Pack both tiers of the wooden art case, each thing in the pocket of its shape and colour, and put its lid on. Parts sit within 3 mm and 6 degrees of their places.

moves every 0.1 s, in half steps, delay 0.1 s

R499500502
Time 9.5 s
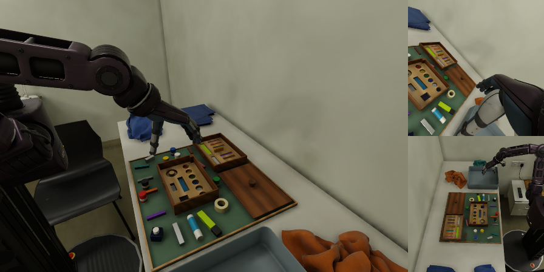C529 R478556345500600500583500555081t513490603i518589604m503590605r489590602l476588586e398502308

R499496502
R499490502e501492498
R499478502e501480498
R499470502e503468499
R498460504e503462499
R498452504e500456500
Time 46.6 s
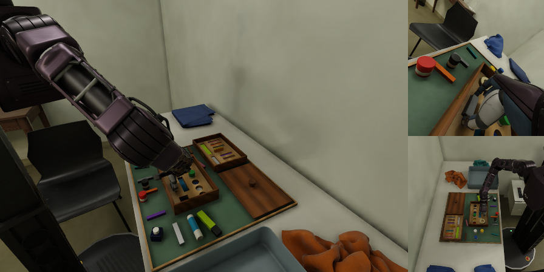C529 R463632393501600500456500590032t514507605i513567606m505537552r491536547l482535543e467541327

Rt499499500i500505500m500500505r500499506l501498505
R497494501m500500505r500499503l500500503
R499480502i500499500m500500505
R496460503r500500502l500500501
R492436503500498500500m500500502l500500501
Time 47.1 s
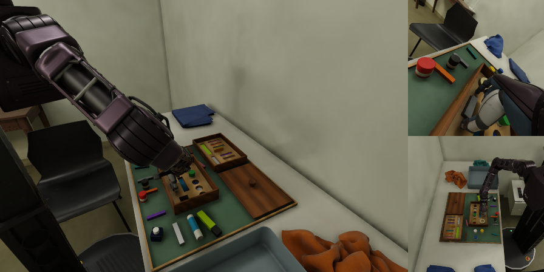C529 R463630393501600500456500590038t512505605i513574606m505537560r491534552l481534548e468540327

R480428503499494502500
R459438506499486502500r500500502l501500501
R436460510500476500500
R415484512502466501500
R405508513501464503500l500499501
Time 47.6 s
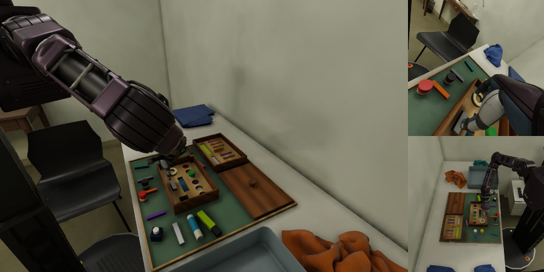C529 R454616394501600500446501584038t512505605i513573606m505537562r491534555l482534549e470532324

R406534512499464502500
R422546511500470500500
R444544507500478500500
R468532506500488500500
R486516502
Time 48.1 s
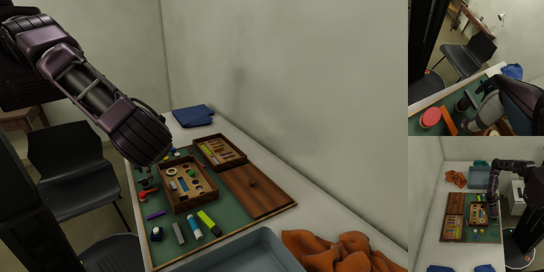C529 R436623396500600500427500568037t512505605i513573606m505537562r491534555l482533550e467543329

hold
hold
hold
R500514504t500503500i500496500
R500528504
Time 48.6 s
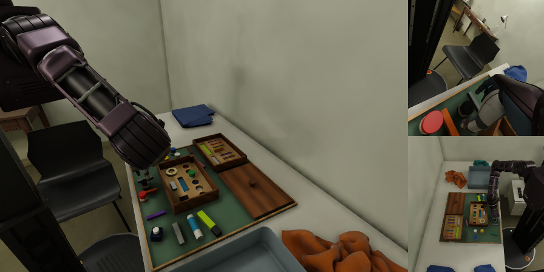C529 R434626396500600500426500567037t512505605i513573606m505537562r491534555l482533550e466545330

R500530504t500503500i500496500
R499520502t500503500i500496500
Rt500503500i500496500
Rt500503500i500495500
R500500500t500504500i500495500
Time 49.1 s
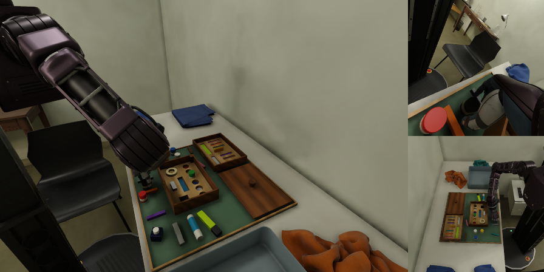C529 R434631396500600500426500567029t513510605i513566606m505537562r491534555l482533550e465548331

Rt500504500i500494500
Rt500504500i500494500
Rt500504500i500494500
Rt500505500i500494500
Rt500505500i500494500
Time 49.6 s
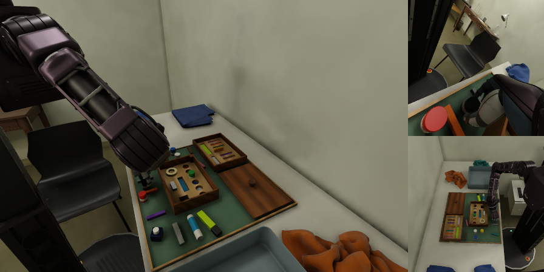C529 R434631396500600500426500567018t513516605i513557606m505537562r491534555l482533550e465548331

Rt500505500i500494500
Rt500505500
Rt500505499i500494498
Rt501510497i502489496m500500498r500500498l501500498
Rt501514496i502485495m500500497
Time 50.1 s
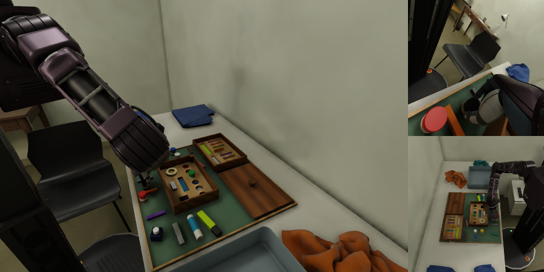C529 R434631396500600500426500567014t513518605i513554606m505537562r491534555l482533550e465548331

R497492501t501515496r500500497
R497480501m500500497l501500498
R507456499500496500500r500500498
R520428497499492502500m500500497r500500498l500500498
R542414493500486500500
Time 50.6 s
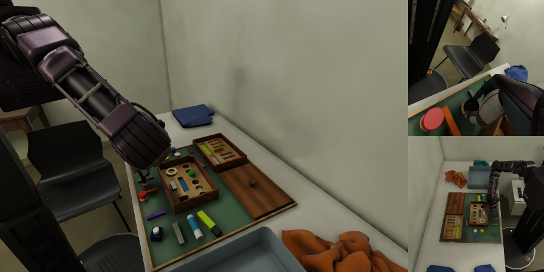C529 R435625396500600500424500565013t513519604i513553606m506537558r491534552l483533547e466545330

R565418484498478499500m500500497r500500498l500500498
R585436479497470501500
R600458478499466502500m500500498r500501498l500501498
R607480477499464502500
R612494475500464500500m500501498r500501498
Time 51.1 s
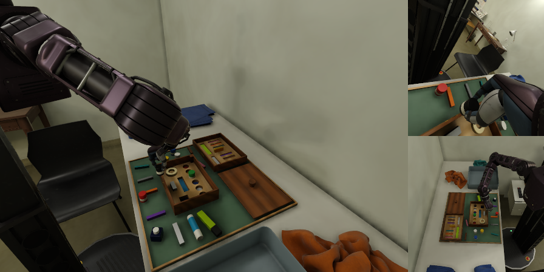C529 R458608390500600500410500544013t513519604i513553606m506537554r492534549l482534544e474530328

R608512475500464500500
R605532476500464500500
R597552479498466499500e510540562
R587570480498470499500e513540579
R570570483499476497500e512532581
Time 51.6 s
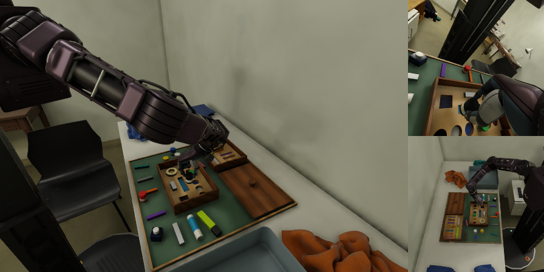C529 R482616385499600500402499518014t513519604i513553606m506538553r492535548l482534544e475535336

R549556487497482496500e506526571
R529534492497490496500e502516548
hold
hold
hold
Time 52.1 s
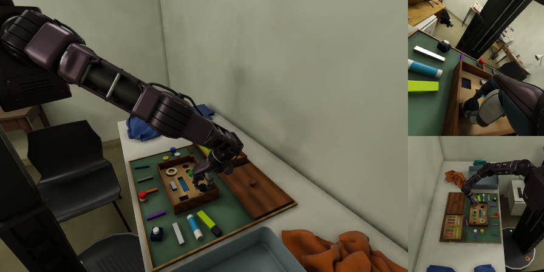C529 R491626383499600500400499507014t513519604i513553606m506538553r492535548l482534544e477541351

hold
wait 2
R498502499
R498506499
R498510499e502502510
R497510501e502500513
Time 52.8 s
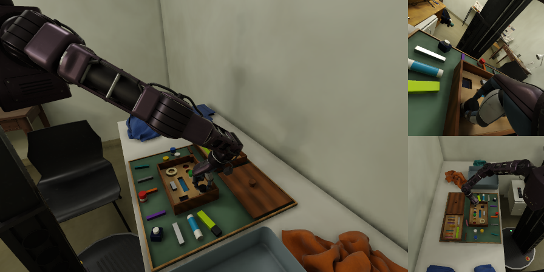C529 R491626382500600500400500507014t513519604i513553606m506538553r492535548l482534544e476541351

R499510502
R497510501
R497510501
R498506499
hold
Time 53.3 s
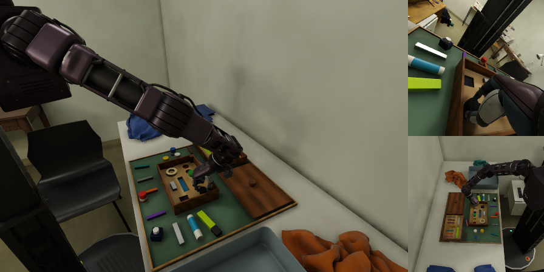C529 R491629383500600500400500508014t513519604i513553606m506538553r492535548l482534544e476542353

R497500501
hold
hold
Rt500510498i502489497r500501499l500501499
R498498499t500504499i501496499l500501500
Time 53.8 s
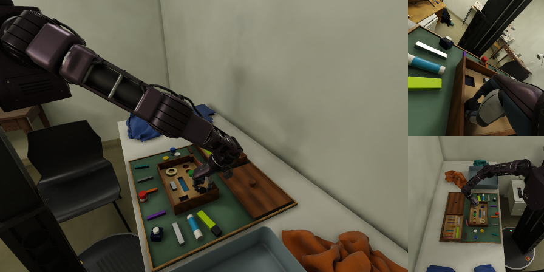C529 R491630383500600500400500507014t513519604i513553606m506538553r492535548l482534544e476543354

Rt500499500i500501500r500499500l500500501
Rt500497500i499503500r500499501l500499501
Rt500495500i499505500
Rt500491500i500512499m500499504r500500503l501499502
Rt500494500i500509499m500500505r500499503l501499503
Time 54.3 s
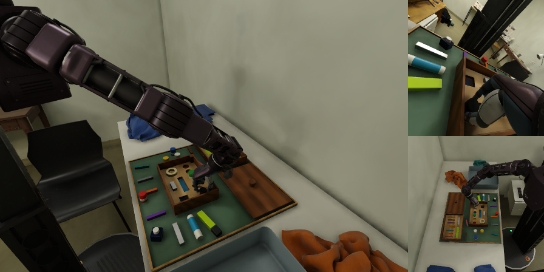C529 R491630382500600500400500507020t513515604i512558606m506538553r492534548l481534544e476542354

R499496502t500500501m500500505
R498488504t500503500i500501500m500500505r500501503
R498478504m499499504r500500503l500500501
R497474501m499499504r500500503l500500501e510478485
R498478499r500499502l500500501e510476489
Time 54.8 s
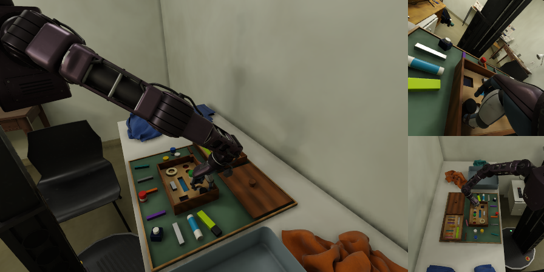C529 R491627383500600499400500507025t513513604i512565605m505537561r492534553l482533547e477540351

R497486501m500500501r500500502l500500501
Rl500500501
Rl500500501
Rl500500502
hold
R496492498t500494500i500505500
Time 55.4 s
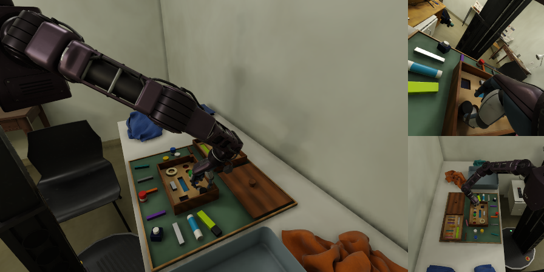C529 R491625383500600500400500507025t513514604i512565605m505537562r492534556l482533550e478538351

R495480497
R489470487
R475468471500498500500t500498500
R457476453
R441486435500498500500
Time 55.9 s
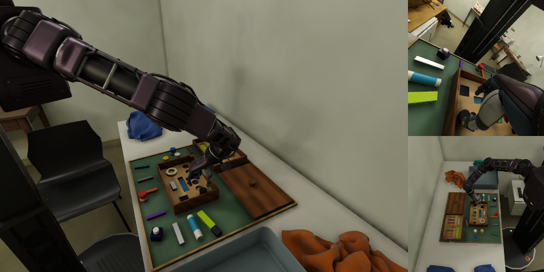C529 R487619377500600499400500507033t512508604i512570605m505537562r492534556l482533550e479532341

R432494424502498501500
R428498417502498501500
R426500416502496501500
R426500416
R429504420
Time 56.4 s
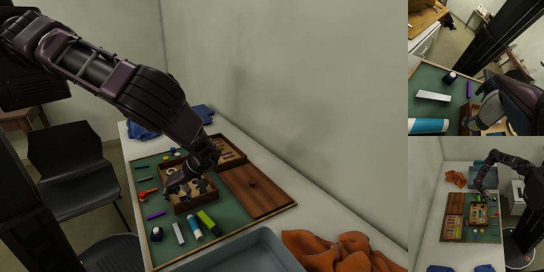C529 R471618359501600501400501504033t512508604i512570605m505537562r492534556l482533550e475524327

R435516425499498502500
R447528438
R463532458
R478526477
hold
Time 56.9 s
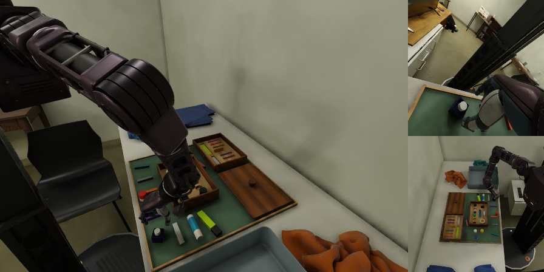C529 R458624343500600500400500503033t512508604i512570605m505537562r492534556l482533550e472521320

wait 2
R499500502
hold
R503500499
R510498494
R520498488
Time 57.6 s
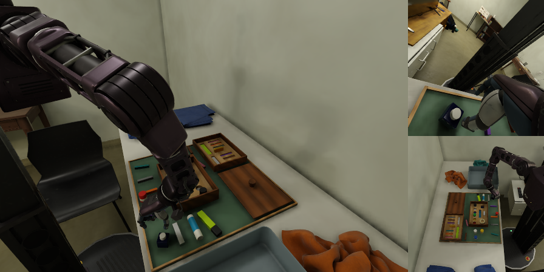C529 R458625342500600500400500503033t512508604i512570605m505537562r492534556l482533550e472521320

R527500483
R524500483
R517500489
R508500493
hold
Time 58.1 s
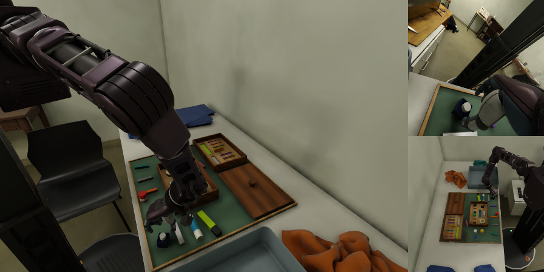C529 R464625338500600500400500503033t512508604i512570605m505537562r492534556l482533550e472521319

hold
hold
R498520504t500506500i500495500
R498540504e503534520
R498542504i500495500e502534522
R499528502t500504500i500495500
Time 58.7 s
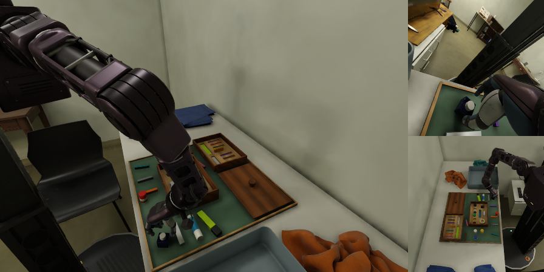C529 R464630338500600500400500503026t513512604i512566605m505537562r492534556l482533550e472526322

R497512501t500504500i500495500
R499504502499500497500t500504500i500495500
R499500502t500504500i500496500
Rt500504500i500495500
Rt500504500
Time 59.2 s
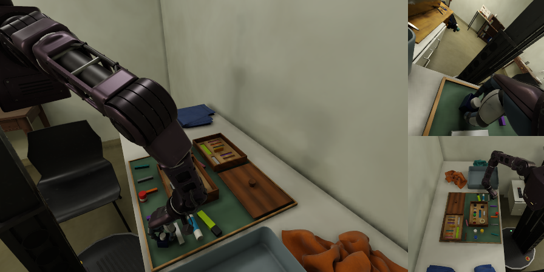C529 R464633338501600500400501503018t513517605i512560605m505537562r492534556l482533550e472527323

hold
Rt500508498i501492498m500500498r500500498l501500498
Rt501513497i502487497m500500497
Rr500500497
R499492502t501514497i502486497m500500497l501500498
R499478502r500500498
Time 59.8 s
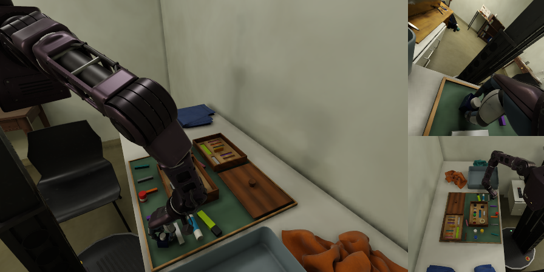C529 R464633338501600500400501503016t513519604i513559605m505537559r492534553l483533548e472527323

R502454510500496500500m500500497r500500498l500500498
R507430526500490500500
R513420549500482500500m500500497r500500498l500500498
R520430574499474502500
R528450594499468502500m500500498r500500498l500501498
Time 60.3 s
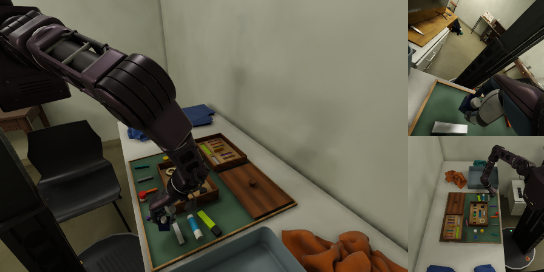C529 R466617347501600500400501491016t512519604i513558606m505537555r492534550l482533545e473518320

R533476605499464502500
R534492608500462500500
R531498604500464500500t502514497m500501499r499501499l500501499e526546579
R524504587500470500500e524532578
R518512566500478500500e519524571
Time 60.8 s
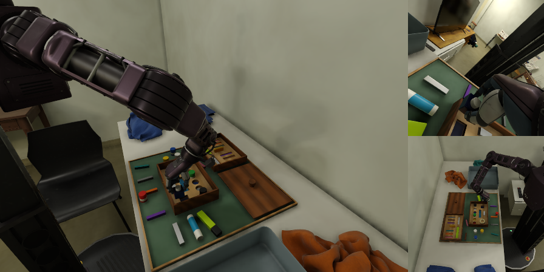C529 R474614372500600500407500462016t513519604i513558606m505537553r491534548l482534544e479528337

R509532539500486500500e511522557
R503554515r500501499l500501499e505524550
R500562504e502526544
R497550501
R497530501
